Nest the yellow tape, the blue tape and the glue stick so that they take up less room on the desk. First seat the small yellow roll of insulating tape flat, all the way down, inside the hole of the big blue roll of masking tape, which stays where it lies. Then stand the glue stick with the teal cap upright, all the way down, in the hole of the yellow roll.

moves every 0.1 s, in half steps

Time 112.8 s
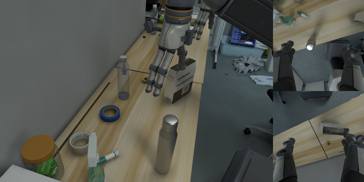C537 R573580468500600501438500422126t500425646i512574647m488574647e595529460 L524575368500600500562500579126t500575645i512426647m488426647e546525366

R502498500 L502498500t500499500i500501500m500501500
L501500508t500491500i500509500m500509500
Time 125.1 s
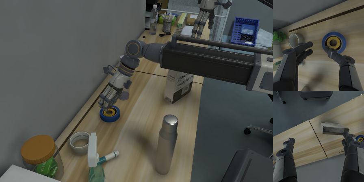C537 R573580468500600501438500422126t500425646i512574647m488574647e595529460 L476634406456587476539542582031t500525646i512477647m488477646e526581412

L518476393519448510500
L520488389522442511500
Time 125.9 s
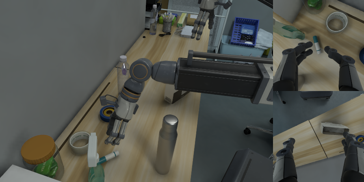C537 R573580468500600501438500422126t500425646i512574647m488574647e595529460 L483634366461588473476519595031t500525646i512476647m488477646e531579380

L505510479502494502500
L503506492
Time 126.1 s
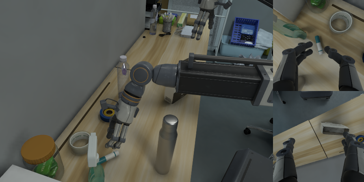C537 R573580468500600501438500422126t500425646i512574647m488574647e595529460 L483635365461588473475519595031t500525646i512476647m488477646e531581377

L501500496
hold
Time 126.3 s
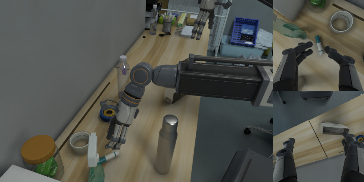C537 R573580468500600501438500422126t500425646i512574647m488574647e595529460 L483636364461588473475518595031t500525646i512476647m488477646e531581377

L502496500
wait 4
L502506498500498500500
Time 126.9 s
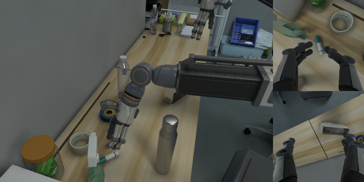C537 R573580468500600501438500422126t500425646i512574647m488574647e595529460 L483636364461588473475519595031t500525646i512476647m488477646e531581377

L502520498
L502540498
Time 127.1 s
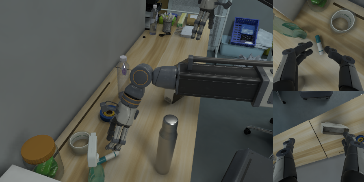C537 R573580468500600501438500422126t500425646i512574647m488574647e595529460 L483638364462588472474519595031t500525646i512476647m488477646e531583377

L500554498
L502554498502500500500
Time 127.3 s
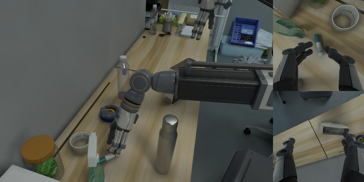C537 R573580468500600501438500422126t500425646i512574647m488574647e595529460 L483643364462588472474519595031t500525646i512476647m488477646e531587377

L502544498
L502530500
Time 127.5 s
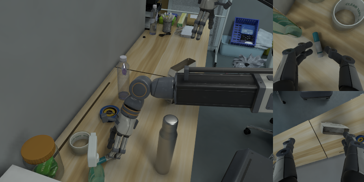C537 R573580468500600501438500422126t500425646i512574647m488574647e595529460 L483648364462588473474518595031t500525646i512476647m488477646e531591377

L502520500
L502510500
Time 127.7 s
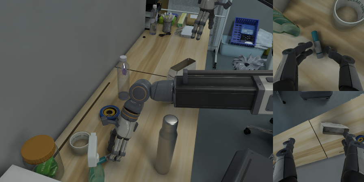C537 R573580468500600501438500422126t500425646i512574647m488574647e595529460 L483651364462588473474518595031t500525646i512476647m488477646e531594377

hold
L502502500
hold
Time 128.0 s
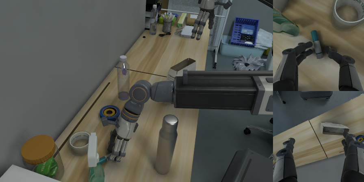C537 R573580468500600501438500422126t500425646i512574647m488574647e595529460 L483651364461588473474517595030t500524645i512476647m488477646e531594376

hold
Lt500493500i500509500m500508500
Lt500499500i500502499m500501500
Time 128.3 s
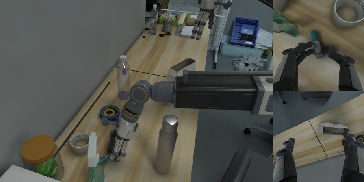C537 R573580468500600501438500422126t500425646i512574647m488574647e595529460 L483651364461588473474517595030t500524645i512476647m488477646e531594376

Lt500495499i500504499m500503499
Lt500492498i500506498m500506498
